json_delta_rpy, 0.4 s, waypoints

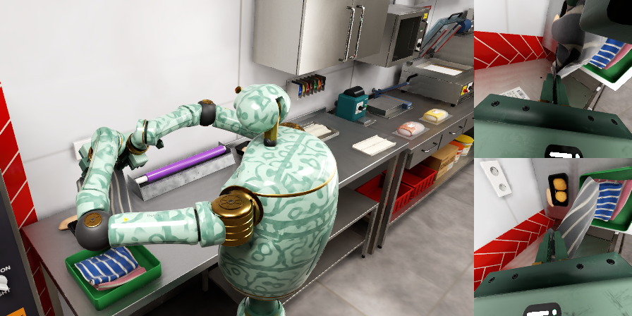R 522 36 438, 66 -9 -75, -71 27 -65, 8. L 565 144 445, 64 -13 -76, -71 27 -65, 4. Base. Camera -272 945 1105, 33 -81 -48, -92 -39 3

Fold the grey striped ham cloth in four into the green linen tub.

{"right": {"position": {"x": 0.1, "y": 0.2, "z": 1.7}, "rotation": {"roll": 0.0, "pitch": -0.1, "yaw": 0.0}, "grip": 0.04}, "left": {"position": {"x": -0.2, "y": 0.2, "z": 0.9}, "rotation": {"roll": 0.0, "pitch": -0.1, "yaw": 0.0}, "grip": 0.05}, "base": {"forward": -0.1, "left": 0.0, "turn_left": 0.0}}
